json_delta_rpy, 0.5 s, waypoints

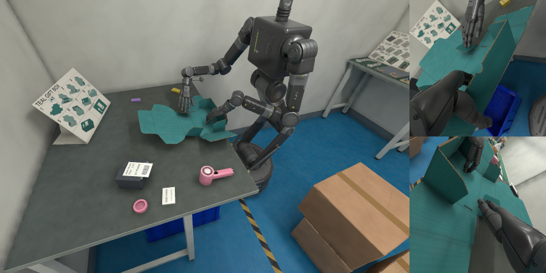R 474 -183 821, 20 -2 -98, 23 97 3, 30, tips 55 104 74, 28 144 96, 4 153 102, -18 145 98, -40 123 85. L 333 60 818, 0 1 -100, -85 52 1, 96, tips 16 8 123, 21 -104 125, 4 -105 126, -13 -107 122, -28 -104 102. Base. Camera 735 918 1569, -25 -69 -68, -94 33 2

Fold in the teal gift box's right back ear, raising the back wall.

{"right": {"position": {"x": -33.8, "y": -14.4, "z": 60.5}, "rotation": {"roll": 11.4, "pitch": 25.4, "yaw": -18.4}, "thumb": {"thumb_x": 0.4, "thumb_y": -0.2, "thumb_z": 0.0}, "index": {"index_x": -1.5, "index_y": -1.2, "index_z": 1.1}, "middle": {"middle_x": 1.1, "middle_y": -0.3, "middle_z": 0.3}, "ring": {"ring_x": 0.0, "ring_y": 0.1, "ring_z": -0.1}, "little": {"little_x": -0.1, "little_y": 0.0, "little_z": 0.0}}, "left": {"position": {"x": -3.3, "y": -0.5, "z": -6.9}, "rotation": {"roll": 0.5, "pitch": 1.8, "yaw": -0.5}, "thumb": {"thumb_x": -0.5, "thumb_y": -0.4, "thumb_z": 0.1}, "index": {"index_x": 0.1, "index_y": -1.7, "index_z": -0.7}, "middle": {"middle_x": 3.1, "middle_y": -1.7, "middle_z": -0.4}, "ring": {"ring_x": 0.3, "ring_y": -0.2, "ring_z": -0.3}, "little": {"little_x": 0.1, "little_y": -0.2, "little_z": 0.0}}, "base": {"forward": 0.1, "left": 0.0, "turn_left": 0.0}}
